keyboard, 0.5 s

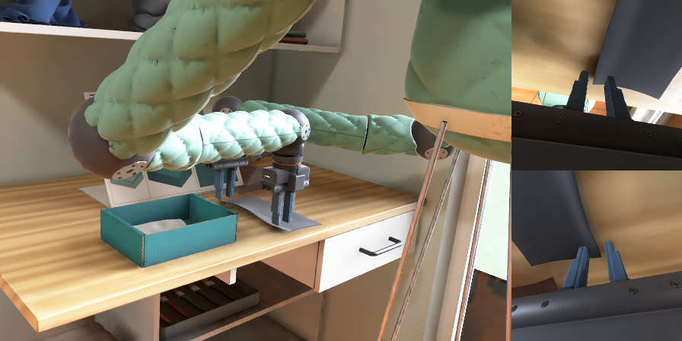R -53 389 1248, 0 100 -1, -75 0 -66, 24. L 88 389 1087, 0 100 0, 75 0 66, 24. Base. Camera 1221, 2 25 97, 100 -7 0

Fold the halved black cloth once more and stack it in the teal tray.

R> d28 r18 w14 e13 z10 L> a18 r19 s4 i2 e13 j2 z9
